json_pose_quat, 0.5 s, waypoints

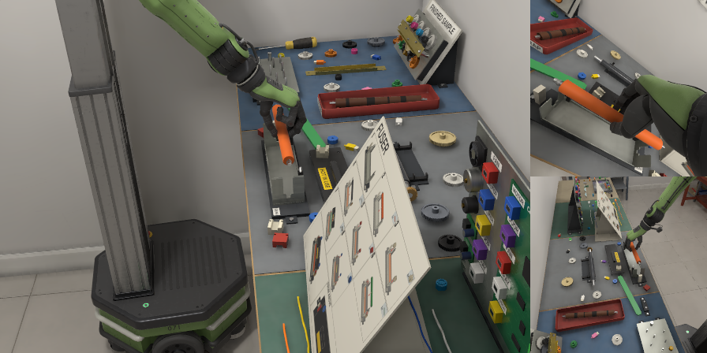R 331 -494 119, 0 0 -100, 100 -7 0, 19, tips 14 29 124, 23 64 125, 6 64 125, -10 43 55. Base. Camera 137 -1819 843, 9 84 -53, 99 -15 -6
{"arm": {"position": [0.331, -0.494, 0.119], "rotation": [0.001, -0.732, -0.682, -0.002], "gripper": 0.019, "thumb": [0.014, 0.029, 0.124], "index": [0.023, 0.064, 0.125], "middle": [0.006, 0.064, 0.125], "ring": [-0.010, 0.043, 0.055]}, "base": [0.000, 0.000, 0.000]}

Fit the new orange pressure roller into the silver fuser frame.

{"arm": {"position": [0.332, -0.492, 0.120], "rotation": [0.001, -0.729, -0.685, -0.003], "gripper": 0.005, "thumb": [0.015, 0.042, 0.121], "index": [0.022, 0.057, 0.123], "middle": [0.005, 0.057, 0.122], "ring": [-0.010, 0.042, 0.056]}, "base": [0.000, 0.000, -0.022]}
